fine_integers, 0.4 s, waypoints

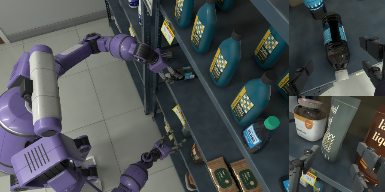R 678 -125 630, 89 33 -31, 35 -94 0, 80. L 732 126 984, 64 -12 -76, -18 -98 0, 104. Camera 351 -514 2027, 15 46 -88, 94 -35 -2
67826,-12508,63029,-23467,-4274,-17107,7951,73220,12604,98352,28741,-2549,10702,10400

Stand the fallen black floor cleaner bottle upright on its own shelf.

67858,-12517,63005,-23466,-4274,-17103,7952,80478,11296,93904,28734,-2548,10728,10399
